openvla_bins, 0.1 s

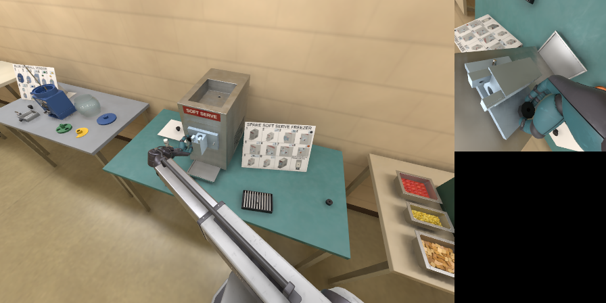R -206 -63 983, 29 -80 53, 40 60 69, 31, tips 15 23 122, 24 70 123, 6 69 122, -9 31 78, -18 32 70. Base. Head 21 48. Camera 961, 0 -66 -75

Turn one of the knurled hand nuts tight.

128 128 128 131 125 131 80 128 128 128 128 127 128 128 126 128 128 128 128 128 128 128 128 128 128 128 128
